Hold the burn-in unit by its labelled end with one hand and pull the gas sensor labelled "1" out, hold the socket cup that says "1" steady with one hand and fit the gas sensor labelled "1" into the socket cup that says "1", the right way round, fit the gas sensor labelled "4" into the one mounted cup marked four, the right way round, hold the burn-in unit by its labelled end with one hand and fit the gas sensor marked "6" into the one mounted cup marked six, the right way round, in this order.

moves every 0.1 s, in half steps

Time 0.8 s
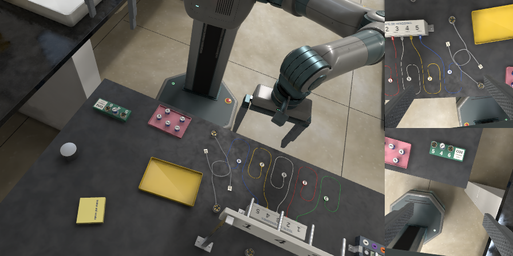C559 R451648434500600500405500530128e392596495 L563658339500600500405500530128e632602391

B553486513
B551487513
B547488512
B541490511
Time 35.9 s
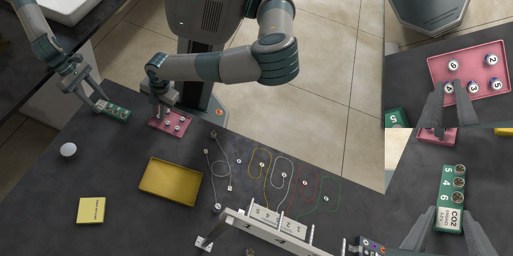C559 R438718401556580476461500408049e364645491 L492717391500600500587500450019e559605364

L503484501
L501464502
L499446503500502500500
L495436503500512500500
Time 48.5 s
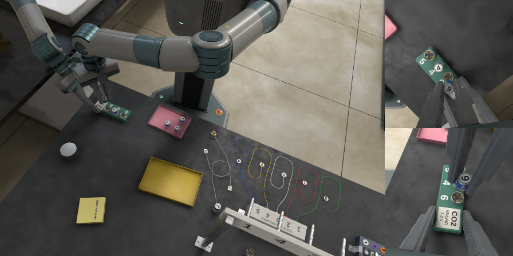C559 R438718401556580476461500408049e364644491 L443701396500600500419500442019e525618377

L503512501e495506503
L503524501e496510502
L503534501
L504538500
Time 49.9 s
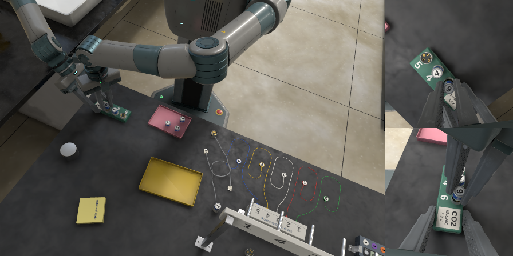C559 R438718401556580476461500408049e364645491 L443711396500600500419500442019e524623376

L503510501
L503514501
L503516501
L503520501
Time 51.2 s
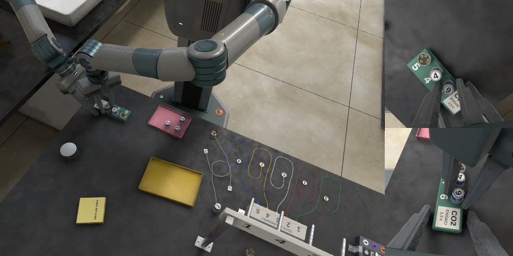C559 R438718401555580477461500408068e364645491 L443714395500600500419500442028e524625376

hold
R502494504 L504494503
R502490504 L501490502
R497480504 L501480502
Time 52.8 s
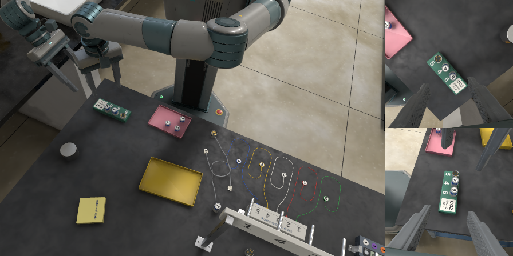C559 R424692407555580477461500408068e364637505 L448683393500600500418500442070e531607375

hold
hold
hold
hold
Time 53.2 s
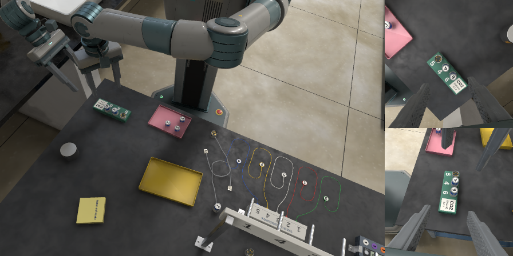C559 R424692407555580477461500408068e364637505 L448683394500600500418500442070e531607375

hold
hold
hold
hold
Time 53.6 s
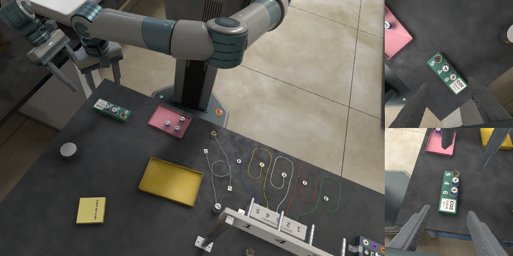C559 R424692407555580477461500408068e364637505 L448683394500600500418500442070e531607375

done
